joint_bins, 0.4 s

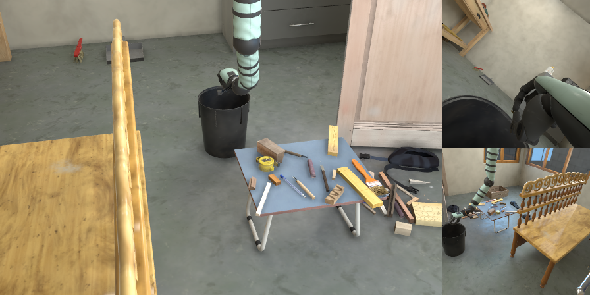R joints 89 -3 44 -27 29 -25, 144 -386 331, 22 -58 -79, 39 -69 61, 0, tips 15 38 108, 21 52 109, 5 45 65, -12 42 57, -28 40 52. Torso joints 20. Base. Camera -177 1634 1330, 14 -83 -55, -99 -15 -2

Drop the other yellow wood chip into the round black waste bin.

128 128 128 128 128 128 157 128 90 142 131 168 141 128 127 134 128 127 133 128 127 132 128 128 128 128
